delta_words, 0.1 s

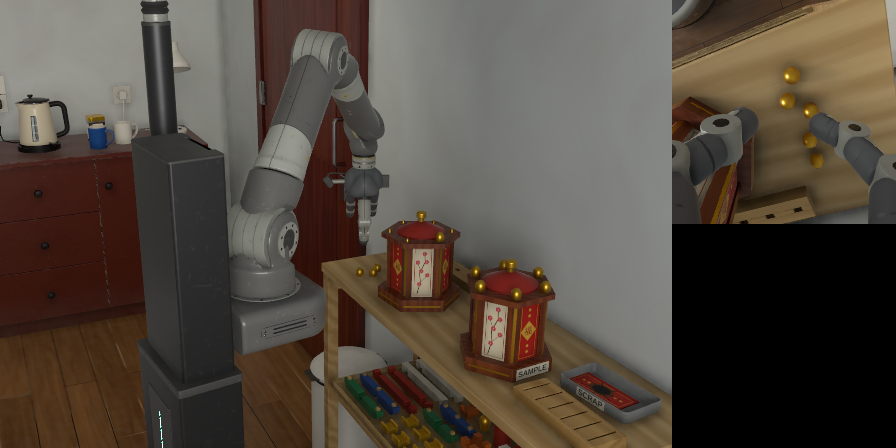R 70 699 1951, 0 100 -1, -1 1 100, 39, tips 0 -32 176, 30 123 158, 0 30 178, -30 125 157. Base. Camera 826, 0 33 94, 100 0 0

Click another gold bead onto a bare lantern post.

R left 7 down 44 away 7 ccw 8 open 1t500500500i500501499m500500500r500500500 B500500500
